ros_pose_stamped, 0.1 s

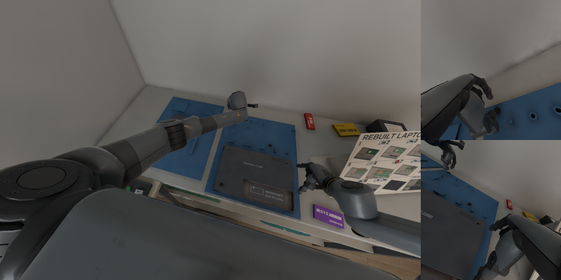R 404 -300 61, 3 12 -99, 99 -11 2, 69, tips 17 -13 122, 29 101 125, 6 44 75, -13 40 67. L 738 44 31, 7 0 -100, -96 -29 -6, 12, tips 17 -27 108, 26 -66 109, 6 -43 75, -13 -40 66. Base. Head 15 57. Camera 118 19 641, 53 15 -84, 27 -96 0
right_pose: {position: {x: 0.4039, y: -0.2995, z: 0.0613}, orientation: {x: -0.744, y: -0.665, z: -0.052, w: 0.035}}
right_gripper: {position: 0.0686}
right_thumb: {thumb_x: 0.0173, thumb_y: -0.0126, thumb_z: 0.1219}
right_index: {index_x: 0.0286, index_y: 0.1012, index_z: 0.1250}
right_middle: {middle_x: 0.0056, middle_y: 0.0437, middle_z: 0.0749}
right_ring: {ring_x: -0.0131, ring_y: 0.0402, ring_z: 0.0670}
left_pose: {position: {x: 0.7378, y: 0.0437, z: 0.0312}, orientation: {x: -0.802, y: 0.597, z: -0.027, w: 0.018}}
left_gripper: {position: 0.0116}
left_thumb: {thumb_x: 0.0168, thumb_y: -0.0266, thumb_z: 0.1081}
left_index: {index_x: 0.0257, index_y: -0.0660, index_z: 0.1092}
left_middle: {middle_x: 0.0056, middle_y: -0.0435, middle_z: 0.0750}
left_ring: {ring_x: -0.0131, ring_y: -0.0401, ring_z: 0.0663}
base: {forward: 0.0000, left: 0.0000, turn_left: 0.000}
head: {pan: 0.270, tilt: 0.990}

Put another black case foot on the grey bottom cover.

right_pose: {position: {x: 0.4039, y: -0.2995, z: 0.0610}, orientation: {x: -0.744, y: -0.665, z: -0.052, w: 0.035}}
right_gripper: {position: 0.0691}
right_thumb: {thumb_x: 0.0171, thumb_y: -0.0127, thumb_z: 0.1223}
right_index: {index_x: 0.0288, index_y: 0.1053, index_z: 0.1234}
right_middle: {middle_x: 0.0056, middle_y: 0.0437, middle_z: 0.0750}
right_ring: {ring_x: -0.0131, ring_y: 0.0402, ring_z: 0.0671}
left_pose: {position: {x: 0.7380, y: 0.0426, z: 0.0302}, orientation: {x: -0.802, y: 0.597, z: -0.027, w: 0.018}}
left_gripper: {position: 0.0119}
left_thumb: {thumb_x: 0.0172, thumb_y: -0.0265, thumb_z: 0.1082}
left_index: {index_x: 0.0255, index_y: -0.0654, index_z: 0.1091}
left_middle: {middle_x: 0.0056, middle_y: -0.0435, middle_z: 0.0751}
left_ring: {ring_x: -0.0131, ring_y: -0.0401, ring_z: 0.0664}
head: {pan: 0.272, tilt: 0.990}
